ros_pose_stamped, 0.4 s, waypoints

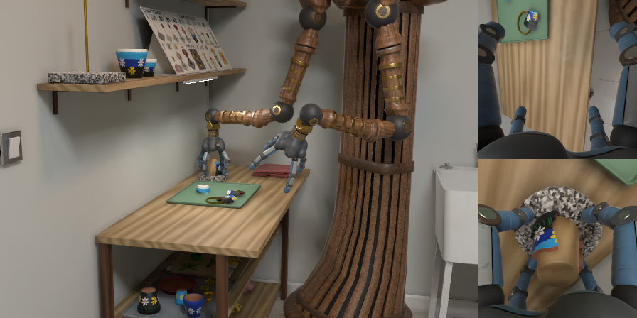R 402 -650 844, -1 1 -100, 56 -83 -1, 100, tips 0 -62 179, 63 1 179, -4 58 177, -63 0 179. L 475 145 1012, 14 -60 -79, -99 -5 -13, 195, tips 0 110 179, 110 0 179, 0 -110 179, -110 0 179. Base. Camera 1568 2061 1459, -43 -88 -18, -90 43 1
right_pose: {position: {x: 0.4021, y: -0.6502, z: 0.8442}, orientation: {x: -0.956, y: -0.294, z: 0.002, w: 0.004}}
right_gripper: {position: 0.1003}
right_thumb: {thumb_x: 0.0000, thumb_y: -0.0623, thumb_z: 0.1787}
right_index: {index_x: 0.0626, index_y: 0.0005, index_z: 0.1788}
right_middle: {middle_x: -0.0037, middle_y: 0.0575, middle_z: 0.1773}
right_ring: {ring_x: -0.0626, ring_y: -0.0003, ring_z: 0.1789}
left_pose: {position: {x: 0.4755, y: 0.1449, z: 1.0122}, orientation: {x: 0.672, y: -0.666, z: 0.274, w: 0.172}}
left_gripper: {position: 0.1954}
left_thumb: {thumb_x: 0.0000, thumb_y: 0.1098, thumb_z: 0.1788}
left_index: {index_x: 0.1098, index_y: 0.0000, index_z: 0.1788}
left_middle: {middle_x: 0.0000, middle_y: -0.1099, middle_z: 0.1788}
left_ring: {ring_x: -0.1098, ring_y: 0.0000, ring_z: 0.1788}
base: {forward: 0.0000, left: 0.0000, turn_left: 0.000}

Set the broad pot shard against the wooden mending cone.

right_pose: {position: {x: 0.4028, y: -0.6501, z: 0.8486}, orientation: {x: -0.956, y: -0.294, z: 0.002, w: 0.004}}
right_gripper: {position: 0.1037}
right_thumb: {thumb_x: 0.0000, thumb_y: -0.0602, thumb_z: 0.1789}
right_index: {index_x: 0.0603, index_y: 0.0000, index_z: 0.1788}
right_middle: {middle_x: -0.0003, middle_y: 0.0598, middle_z: 0.1789}
right_ring: {ring_x: -0.0602, ring_y: -0.0003, ring_z: 0.1789}
left_pose: {position: {x: 0.4759, y: 0.1445, z: 1.0121}, orientation: {x: 0.671, y: -0.666, z: 0.275, w: 0.172}}
base: {forward: -0.0001, left: -0.0001, turn_left: 0.000}
